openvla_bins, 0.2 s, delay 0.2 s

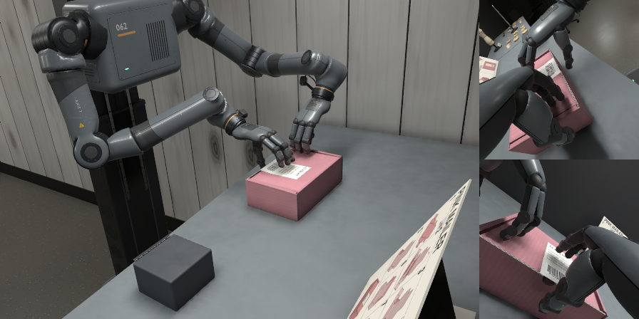R 97 7 1228, 42 90 13, 66 -20 -72, 82, tips 17 -1 124, 28 97 126, 6 99 125, -17 95 121. L 187 -46 1307, -1 89 46, 61 -36 71, 47, tips 17 -15 124, 26 -78 125, 6 -79 125, -15 -79 121. Base. Camera 627, -8 -90 -43

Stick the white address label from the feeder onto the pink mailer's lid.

127 127 130 125 130 125 192 128 130 128 128 125 128 128 125 128 128 126 128 128 128 128 128 128 128 131 128 128 128 128 128 128 128 128 128 128 128 128 128 128 128
